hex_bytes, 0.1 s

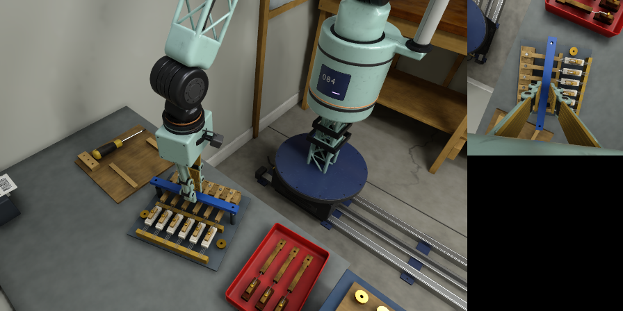R -104 687 537, 0 100 0, -38 0 -92, 21. Base. Camera 785, 1 72 70, 100 -1 0

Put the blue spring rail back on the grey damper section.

7FF800821800800800F17800800800
